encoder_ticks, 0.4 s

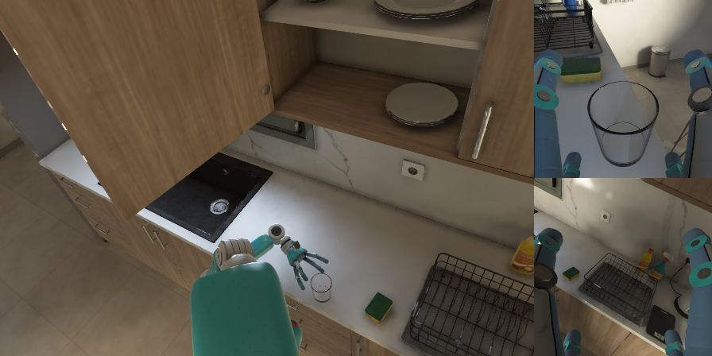R joints 54 80 10 82 -49 90 -88, 407 -394 1551, 42 86 -30, 74 -51 -43, 126, tips 0 -73 123, 72 0 123, 0 72 123, -72 0 123. L joints -26 20 27 110 -76 87 -129, 256 346 1005, 46 -85 -27, -53 -50 68, 126, tips 0 73 123, 73 0 123, 0 -72 123, -73 0 123. Torso joints 615. Camera 125 -437 2327, 3 71 -70, 97 -19 -15
2665,2961,2162,2980,1487,3073,1041,126,0,-73,123,72,0,123,0,72,123,-72,0,123,1754,2277,2356,3296,1179,3038,577,126,0,73,123,73,0,123,0,-72,123,-73,0,123,615

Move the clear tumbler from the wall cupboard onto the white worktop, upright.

2665,2961,2162,2980,1487,3073,1041,126,0,-73,123,72,0,123,0,72,123,-72,0,123,1734,2323,2435,3302,1253,3089,603,126,0,72,123,73,0,123,0,-72,123,-72,0,123,614
